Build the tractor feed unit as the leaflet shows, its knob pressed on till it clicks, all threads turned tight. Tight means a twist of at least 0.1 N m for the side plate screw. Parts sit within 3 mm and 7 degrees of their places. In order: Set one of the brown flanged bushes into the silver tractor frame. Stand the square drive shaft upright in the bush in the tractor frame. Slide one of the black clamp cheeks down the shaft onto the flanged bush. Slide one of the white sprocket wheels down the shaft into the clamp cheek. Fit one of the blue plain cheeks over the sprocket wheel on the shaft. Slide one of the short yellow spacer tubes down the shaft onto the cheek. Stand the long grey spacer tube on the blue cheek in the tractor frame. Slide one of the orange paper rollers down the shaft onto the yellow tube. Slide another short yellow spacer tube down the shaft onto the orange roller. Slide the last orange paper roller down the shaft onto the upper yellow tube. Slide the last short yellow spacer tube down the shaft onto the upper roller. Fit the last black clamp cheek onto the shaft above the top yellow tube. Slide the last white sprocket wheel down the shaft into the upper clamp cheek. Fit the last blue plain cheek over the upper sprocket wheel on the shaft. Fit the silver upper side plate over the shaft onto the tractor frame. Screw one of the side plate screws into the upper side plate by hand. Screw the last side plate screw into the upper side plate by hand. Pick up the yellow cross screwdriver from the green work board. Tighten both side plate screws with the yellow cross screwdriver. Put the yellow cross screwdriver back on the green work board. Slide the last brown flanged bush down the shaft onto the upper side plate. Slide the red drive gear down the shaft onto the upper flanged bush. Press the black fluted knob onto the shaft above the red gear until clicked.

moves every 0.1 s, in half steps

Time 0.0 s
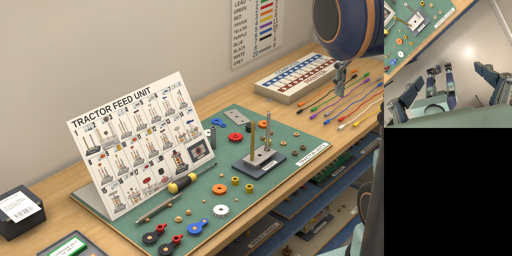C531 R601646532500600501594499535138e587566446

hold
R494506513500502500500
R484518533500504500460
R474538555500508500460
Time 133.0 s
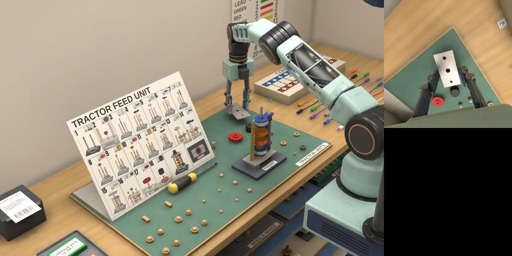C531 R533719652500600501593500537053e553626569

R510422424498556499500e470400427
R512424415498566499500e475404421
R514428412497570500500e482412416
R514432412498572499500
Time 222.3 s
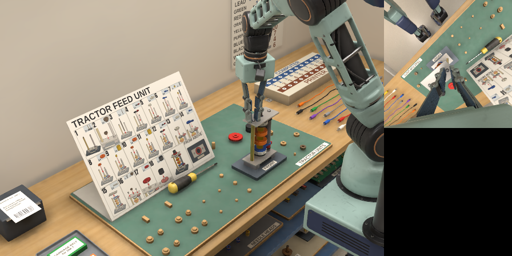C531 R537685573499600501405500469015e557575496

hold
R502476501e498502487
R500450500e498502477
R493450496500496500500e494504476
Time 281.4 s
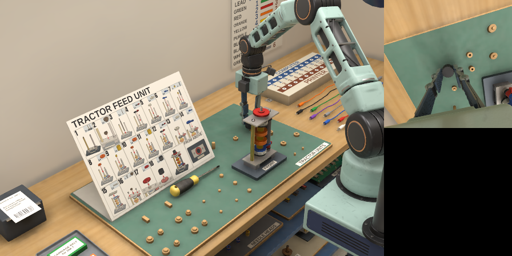C531 R542722631500600501571501430033e575603566

R502406473
R501400456
R503406442
R504412430
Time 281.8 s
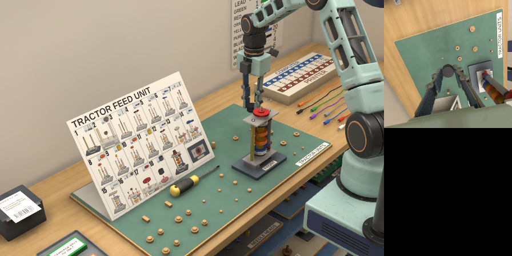C531 R542701622499600501571501430033e578588553

R502416423
R502422418
R503426413498500499500
R504432409
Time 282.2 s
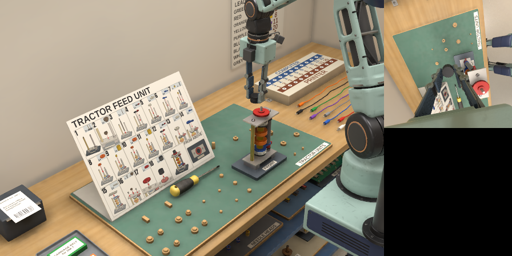C531 R543683605499600501571502429033e583575535

R504438406
R503452408
R502466415
R501490438
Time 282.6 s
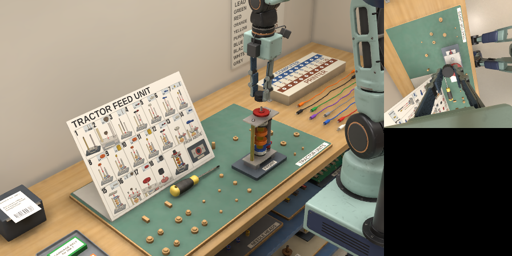C531 R543672585499600502571502430033e588568516

R501510464
R500512484
hold
R500500500
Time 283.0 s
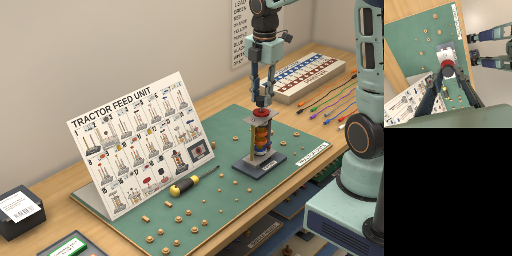C531 R544674580499600501571501429033e589567514

hold
hold
hold
R500506500
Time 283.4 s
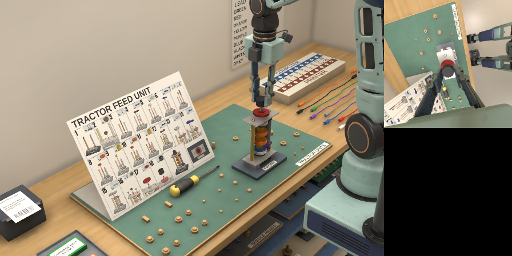C531 R544674580499600501571501429033e589567514

R500512500
R500512500
R500508500
hold
